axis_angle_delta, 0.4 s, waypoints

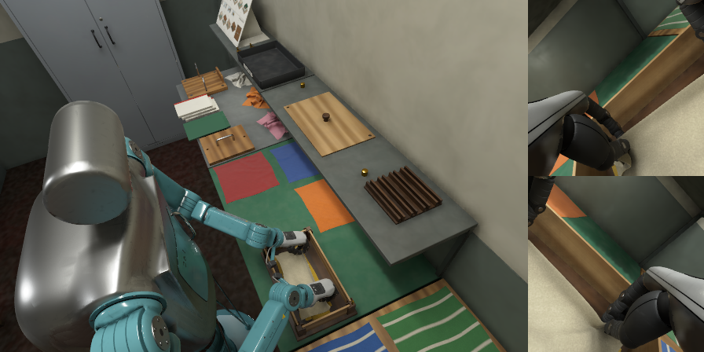R 454 -125 46, 15 0 -99, 99 0 15, 0, tips 12 40 123, 22 47 125, 5 53 123. L 453 56 47, 15 0 -99, -99 0 -15, 0, tips 19 -44 121, 20 -58 124, 4 -40 122. Base. Camera 248 -462 1064, 16 66 -73, 93 -35 -12

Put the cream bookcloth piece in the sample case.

right position: 0.1 0.0 -0.2; rotation: 0.03 -1.00 0.00 0.7; thumb: 0.6 2.3 -1.0; index: -0.3 -1.8 -1.0; middle: 0.0 -0.5 -0.2
left position: 0.1 0.0 -0.2; rotation: -0.27 -0.95 0.12 0.2; thumb: -0.1 -1.6 -0.8; index: 0.0 1.5 -0.6; middle: 0.1 0.3 -0.2
base: 0.0 0.0 0.0
